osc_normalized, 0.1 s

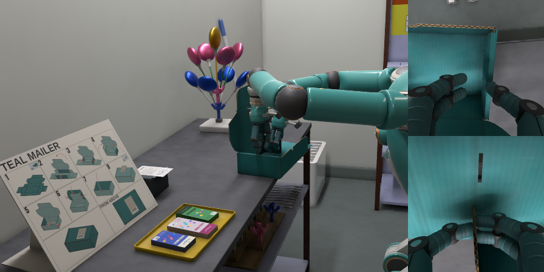R 552 -114 22, 18 4 -98, 4 100 5, 0, tips 0 -9 129, 12 5 130, -12 5 130. L 550 102 101, -1 -1 -100, 14 99 -1, 25, tips 0 21 146, 12 -21 147, -12 -21 147. Base. Camera 140 1588 593, 37 -89 -28, -93 -37 -6

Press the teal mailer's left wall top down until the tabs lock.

[0.000, 0.000, 0.000, 0.000, 0.000, 0.000, 1.00, 0.000, 0.000, 0.000, 0.000, 0.000, 0.000, 0.000, 0.000, 0.000, -0.005, -0.012, -0.013, 0.009, -0.011, 0.014, 0.59, 0.000, 0.000, 0.000, 0.000, 0.000, 0.000, 0.000, 0.000, 0.000, 0.000, 0.000, 0.000]
